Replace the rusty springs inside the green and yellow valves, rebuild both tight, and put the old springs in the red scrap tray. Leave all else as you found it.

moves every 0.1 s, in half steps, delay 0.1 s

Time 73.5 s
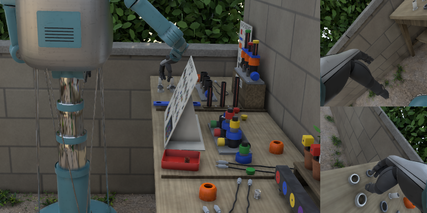C518 R511650841500600500443500582034t515523624i521572625m504571625e514577758 L407644812500600500500500400096t515512623i521394624m504394625e340601757

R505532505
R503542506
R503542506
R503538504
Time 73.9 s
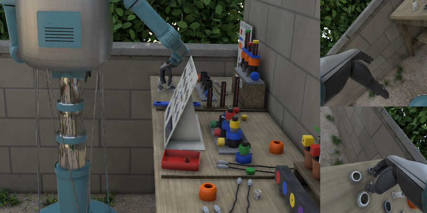C518 R512656841500600500443500582034t515523624i521572625m504571625e511579761 L407644812500600500500500400096t515512623i521394624m504394625e340601757

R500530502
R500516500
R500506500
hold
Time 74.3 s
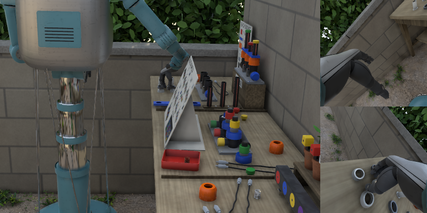C518 R512662842500600500443500582034t515523624i521572625m504571625e507581765 L407644812500600500500500400096t515512623i521394624m504394625e340601757

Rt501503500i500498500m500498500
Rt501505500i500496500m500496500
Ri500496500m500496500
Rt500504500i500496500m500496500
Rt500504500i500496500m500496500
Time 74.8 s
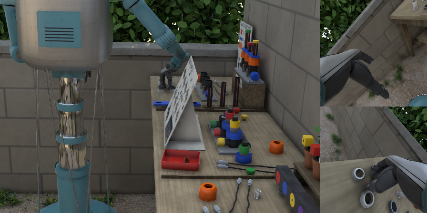C518 R512663842500600500443500582027t515527624i521568625m504568625e507581765 L407644812500600500500500400096t515512623i521394624m504394625e340601757

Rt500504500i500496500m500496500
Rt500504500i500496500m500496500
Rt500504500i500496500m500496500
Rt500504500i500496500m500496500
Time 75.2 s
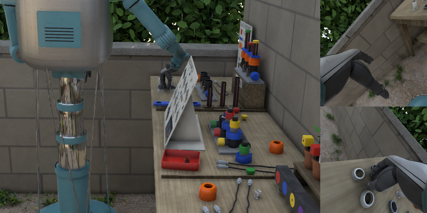C518 R512663842500600500443500582018t516531624i521564625m504563625e507581765 L407644812500600500500500400096t515512623i521394624m504394625e340601757

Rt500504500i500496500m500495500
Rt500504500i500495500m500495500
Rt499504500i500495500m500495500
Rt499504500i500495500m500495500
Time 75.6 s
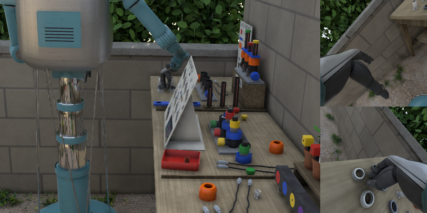C518 R512662842500600500443500582008t516536624i521559625m504558625e507581765 L407644812500600500500500400096t515512623i521394624m504394625e340601757

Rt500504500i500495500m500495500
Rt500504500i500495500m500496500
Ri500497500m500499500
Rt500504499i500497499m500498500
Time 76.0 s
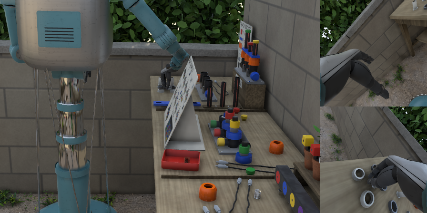C518 R512662842500600500443500582000t515540624i521553626m504552625e507581765 L407644812500600500500500400096t515512623i521394624m504394625e340601757

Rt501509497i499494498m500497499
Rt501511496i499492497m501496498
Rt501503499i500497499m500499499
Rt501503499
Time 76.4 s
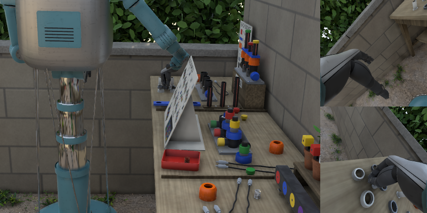C518 R512662842500600500443500582000t515543624i521551626m504550625e507581765 L407644812500600500500500400096t515512623i521394624m504394625e340601757

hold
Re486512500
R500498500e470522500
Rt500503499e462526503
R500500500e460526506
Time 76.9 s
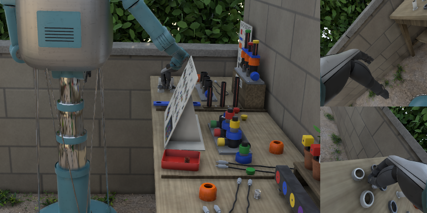C518 R512662842500600500443500582000t515542624i521552626m504550625e504584765 L407644812500600500500500400096t515512623i521394624m504394625e340601757

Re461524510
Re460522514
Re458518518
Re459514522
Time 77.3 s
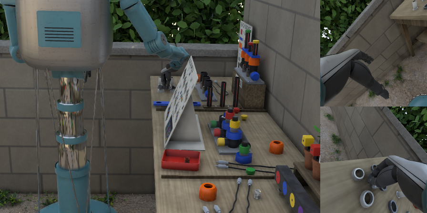C518 R512662842500600500443500582000t515542624i521552626m504550625e496589767 L407644812500600500500500400096t515512623i521394624m504394625e340601757

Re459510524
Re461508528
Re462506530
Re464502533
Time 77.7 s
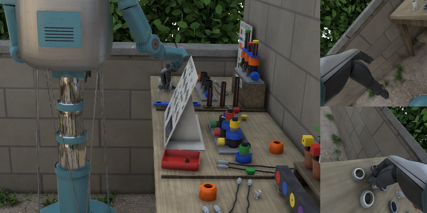C518 R512662842500600500443500582000t515542624i521552626m504550625e487591772 L407644812500600500500500400096t515512623i521394624m504394625e340601757

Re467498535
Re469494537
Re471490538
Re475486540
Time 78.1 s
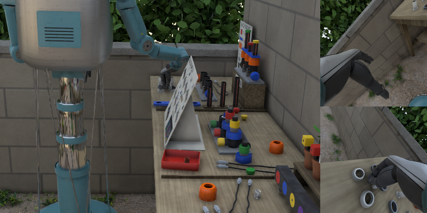C518 R512662842500600500443500582000t515542624i521552626m504550625e480591780 L407644812500600500500500400096t515512623i521394624m504394625e340601757

R500498500t501502499i500498499e477486536
R498486498t500496500i500504500m500506501e477494521
R496472499t500486500i501514501m500515501e479500507
R500464500500496500500t500482501i500517501m500519501e488500504
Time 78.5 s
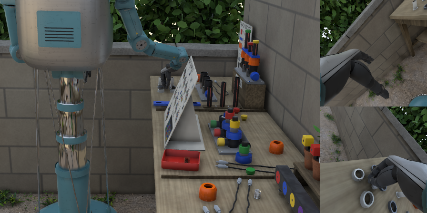C518 R512661842500600500443500582000t515541624i522552625m504551625e475589786 L407644812500600500500500400096t515512623i521394624m504394625e340601757

R504464501500488500500t500484501i499515500m500516500e503496506
R509474505500474500500t500491500e530486510
R513486508500464500500e552476513
R516492510500460500500e563468517
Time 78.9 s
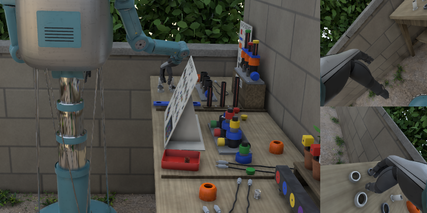C518 R512655842500600500438500578030t515524625i521569626m504569625e475588788 L407644812500600500500500400096t515512623i521394624m504394625e340601757

R516492512500458500500i500501500e568460521
R516490510500458500500
R515492508500460500500
R513494506500468500500
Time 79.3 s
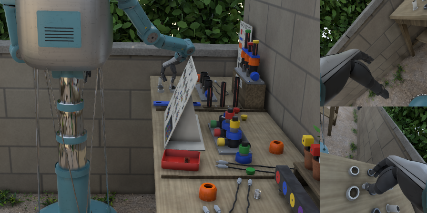C518 R516652844500600500415500552034t515522624i521571626m504572625e489579792 L407644812500600500500500400096t515512623i521394624m504394625e340601757

R508494503500478500500e569424519
R500494500500488500500e540452511
hold
R496500499
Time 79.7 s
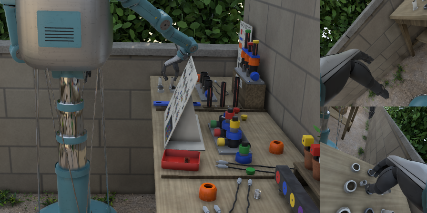C518 R518651845501600500407501536034t515522624i521571626m504572625e502566795 L407644812500600500500500400096t515512623i521394624m504394625e340600757

hold
hold
hold
hold
R502504502500508500500i500499500e492514497
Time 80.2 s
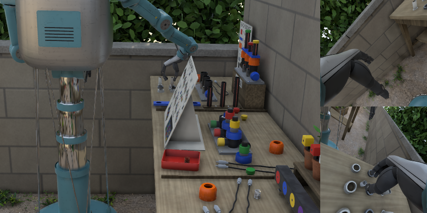C518 R518651845500600500407500536034t515522624i521571626m504572625e502566795 L407644812500600500500500400096t515512623i521394624m504394625e340600757

R503508504500520500500t501504499i500496499m501499499e469542492
R503510504500530500500t500502500i500498500m500498500e450558487
R500510502500536500500t500503500i500498500m500499500e447558485
R500512500500540500500t500505499i500496499m500498500
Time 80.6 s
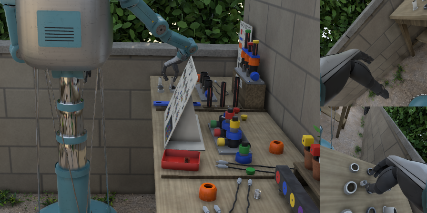C518 R518652846500600500412500548030t515524624i521569625m504571625e496573794 L407644812500600500500500400096t515512623i521394624m504394625e340600757

R500514500500540500500t500500501i501500500m500499500
R502514500500534500500i500501500
R502514500500524500500t500497501
R500522502500512500500
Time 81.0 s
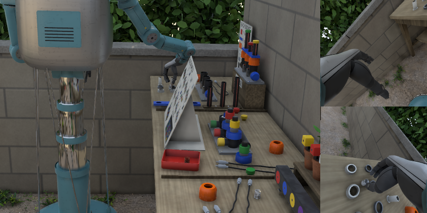C518 R518655846500600500429500570028t515526624i521568625m504569625e487582791 L407644812500600500500500400096t515512623i521394624m504394625e340601757

R500528502i500501500
R500530500500502500500
R500524500t500504500i500498500m500498500
R500514500t500506500i500496500m500496500
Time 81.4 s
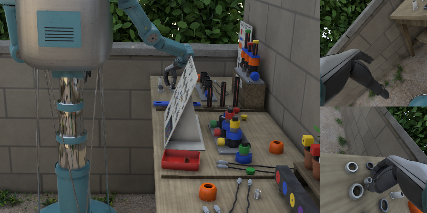C518 R518661846500600500433500575030t515524625i521569625m504569625e489581790 L407644812500600500500500400096t515512623i521394624m504394625e340601757

Rt500506500i500496500m500496500
Rt500506500i500495500m500496500
Rt500505500i500495500m500496500
R500500500t500505500i500495500m500496500
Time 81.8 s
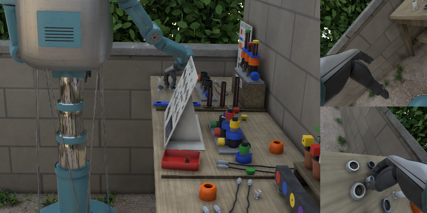C518 R518662846500600500434500575019t515531625i521565625m504565625e491580790 L407644812500600500500500400096t515512623i521394624m504394625e340601757

Rt500503500i500497500m500496500
Rt500500499i500500499m500495500
hold
Ri500501500m500495500
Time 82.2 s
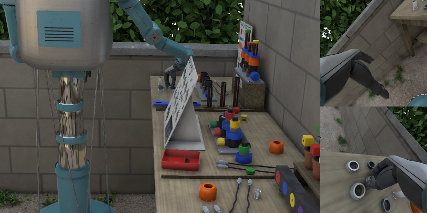C518 R518662846500600500434500575014t515533625i521562626m504560625e491580790 L407644812500600500500500400096t515512623i521394624m504394625e340601757

Rt500503499i500499500m500501500
Rt501508498i500496499m500500499
hold
Rt500505499i500497499m500499499
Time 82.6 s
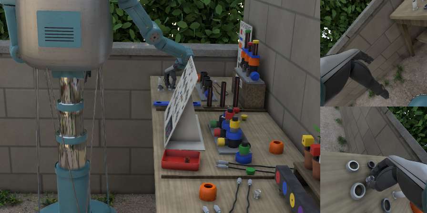C518 R518662846500600500434500575013t515533624i521563625m504559625e491580790 L407644812500600500500500400096t515512623i521394624m504394625e340601757

Rm500498499
Rt500505499i500496499
Rt501506499i500495499
R500498500t501507499
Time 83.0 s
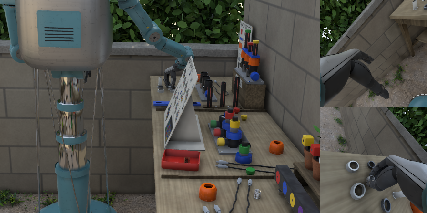C518 R518662846500600500434500575012t515534624i521563625m504559625e491580790 L407644812500600500500500400096t515512623i521394624m504394625e340601757

R500482500i499495499
R500462500t501507498m501498500
R500438500t501508497i499494498
R498424500i500493498m500497499
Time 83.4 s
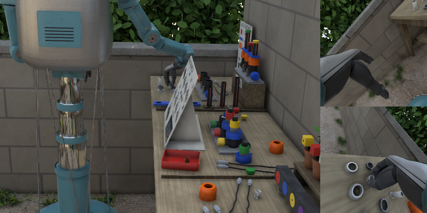C518 R518658846500600500434500575011t515535624i521563625m504558625e487582790 L407644812500600500500500400096t515512623i521394624m504394625e340601757

R498434500t501509498i500492498e467506511
R500452500t501510498
R500474500t501510497
hold
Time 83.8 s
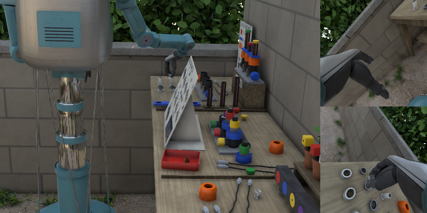C518 R518645846500600500434500575010t515535624i522562625m504558625e480584791 L407644812500600500500500400096t515512623i521394624m504394625e340601757

hold
hold
hold
hold
R501480496500498500500
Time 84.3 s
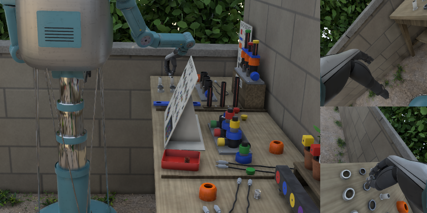C518 R518644846500600500434500575010t515535624i522562626m504558625e480584792 L407644812500600500500500400096t515512623i521394624m504394625e340601757

R503456492
R502430486500498500500
R501412482500496500500
R501402480500496500500
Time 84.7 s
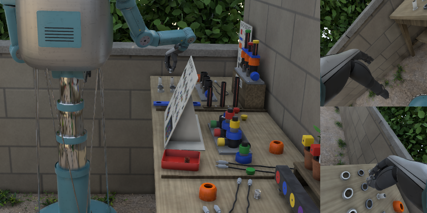C518 R519635844500600500433500574010t515535624i522562626m504558625e478584792 L407644812500600500500500400096t515512623i521394624m504394625e340601757

R507400481500496500500e526504482
R509406481500492500500e574514435
R505418479498486502500e599508415
R505426475498480502500e604486423
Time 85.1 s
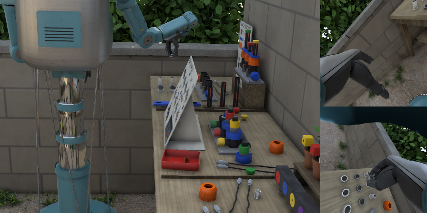C518 R520614840502600500430501571010t515535624i522562626m504558625e484585787 L407644812500600500500500400096t515512623i521394624m504394625e340601757

R506426473500472502500e604466437
R510428470501464504500t502509497i499492497m501498500e600448448
R514438470499458504500e591436459
R518446469500452502500e582428468
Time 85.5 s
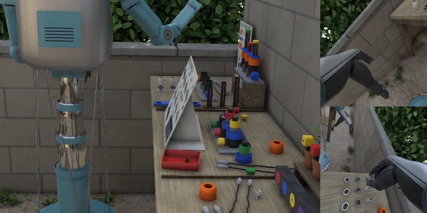C518 R521598834501600500417501556010t515535624i522562626m504558625e506579773 L407644812500600500500500400096t515512623i521394624m504394625e340601757

R518452469500450502500e571424474
R518456471500450502500e562420479
R516458471500450502500e552418485
R513464476500458500500e539428490
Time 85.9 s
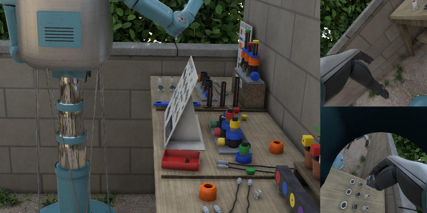C518 R524587828501600500403501522010t516535624i522562625m504558625e522563767 L407644812500600500500500400096t515512623i521394624m504394625e340601757

R510474482500470500500e525448494
R507486491500482502500e514468496
R503494495
hold
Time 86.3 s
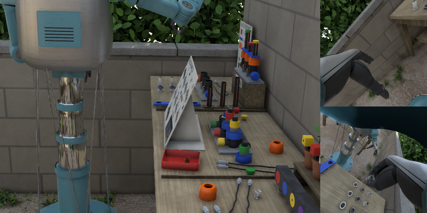C518 R527581824500600500400500498010t516535624i522562625m504558625e528552766 L407644812500600500500500400096t515512623i521394624m504394625e340601757

hold
hold
B496498499
B489494498
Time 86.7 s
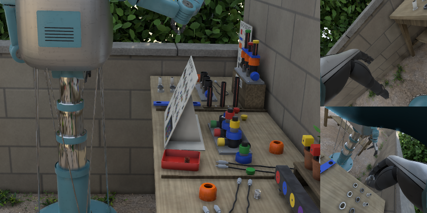C518 R527581824500600500400500498010t516535624i522562625m504558625e528551765 L407644812500600500500500400096t515512623i521394624m504394625e340600757

B481490497
B473487495
B466484494
B460481493
